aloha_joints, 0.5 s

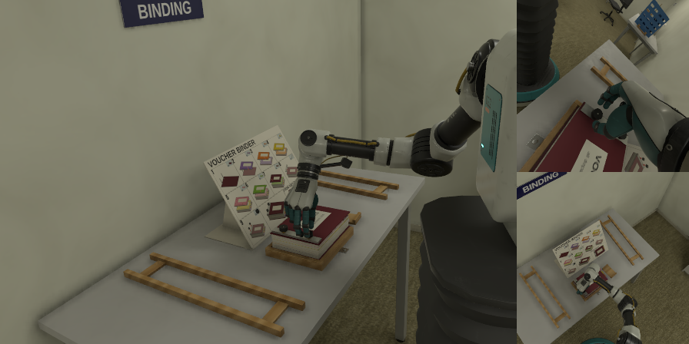R joints 13 44 83 80 -90 -78, 403 -406 105, 0 0 -100, 24 97 0, 34, tips 15 22 124, 24 71 125, 6 71 125, -10 41 66, -21 39 59. Torso joints 434. Base. Camera 235 659 696, 25 -90 -36, -97 -23 -9
[0.218, 0.770, 1.451, 1.389, -1.578, -1.367, 0.35, 0.015, 0.022, 0.124, 0.024, 0.071, 0.125, 0.006, 0.071, 0.125, -0.010, 0.041, 0.066, -0.021, 0.039, 0.059, 0.434, 0.000, 0.000, 0.000]

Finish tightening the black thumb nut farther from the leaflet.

[0.226, 0.751, 1.423, 1.367, -1.578, -1.393, 0.35, 0.015, 0.022, 0.124, 0.024, 0.071, 0.125, 0.006, 0.071, 0.125, -0.010, 0.040, 0.065, -0.021, 0.039, 0.059, 0.434, 0.000, 0.000, 0.000]
